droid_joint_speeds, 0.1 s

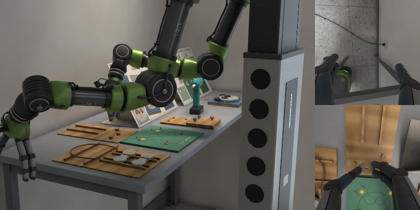R joints -35 15 89 33 -88 107, 474 110 88, 11 -3 -99, 32 -95 7, 22, tips 0 -22 145, 12 17 146, -12 18 146. L joints 62 11 88 40 -72 112, 391 647 66, 12 12 -99, 99 -1 12, 126, tips 0 75 145, 12 -74 147, -12 -74 147. Torso joints 683. Base. Camera -563 1332 495, 55 -81 -23, -83 -56 0

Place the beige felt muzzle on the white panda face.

[0.07, -0.40, 0.86, -0.28, -0.63, -0.48, 0.94, 0.000, 0.011, -0.004, 0.000, 0.000, 0.000, 0.000, -0.010, -0.001, 0.00, 0.00, -0.01, 0.00, 0.00, 0.00, 0.00, 0.000, 0.000, 0.000, 0.000, 0.000, 0.000, 0.000, 0.000, 0.000, 0.000, 0.000, 0.000, 0.00]
